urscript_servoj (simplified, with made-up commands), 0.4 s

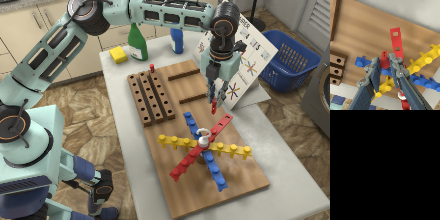R joints -35 62 -72 67 57 87 111, 635 29 218, -1 0 -100, 67 -74 -1, 19. Torso joints 397. Base. Camera 419 -509 843, 6 65 -76, 98 -18 -8
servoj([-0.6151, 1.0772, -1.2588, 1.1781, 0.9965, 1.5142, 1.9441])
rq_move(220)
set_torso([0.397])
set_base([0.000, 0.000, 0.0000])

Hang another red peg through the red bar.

servoj([-0.5367, 1.1267, -1.2585, 1.1299, 1.0389, 1.5072, 1.9878])
rq_move(255)
set_torso([0.396])
